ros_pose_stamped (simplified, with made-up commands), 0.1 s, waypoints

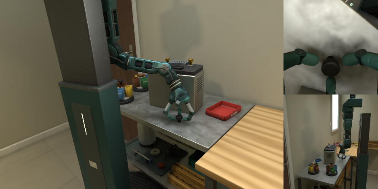R 134 -295 16, 0 0 -100, 18 98 0, 45, tips 0 -31 136, 26 15 137, -27 15 137. Base. Camera -628 -611 470, 77 52 -36, 53 -84 -9
pose: {position: {x: 0.1343, y: -0.2946, z: 0.0163}, orientation: {x: -0.090, y: -0.996, z: -0.001, w: 0.000}}
gripper: {position: 0.0450}
thumb: {thumb_x: 0.0000, thumb_y: -0.0311, thumb_z: 0.1363}
index: {index_x: 0.0265, index_y: 0.0153, index_z: 0.1366}
middle: {middle_x: -0.0267, middle_y: 0.0154, middle_z: 0.1366}
base: {forward: 0.0000, left: 0.0000, turn_left: 0.000}

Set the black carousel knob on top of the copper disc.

pose: {position: {x: 0.1342, y: -0.2946, z: 0.0164}, orientation: {x: -0.088, y: -0.996, z: -0.004, w: -0.003}}
gripper: {position: 0.0215}
thumb: {thumb_x: 0.0000, thumb_y: -0.0182, thumb_z: 0.1363}
index: {index_x: 0.0165, index_y: 0.0093, index_z: 0.1366}
middle: {middle_x: -0.0167, middle_y: 0.0094, middle_z: 0.1366}
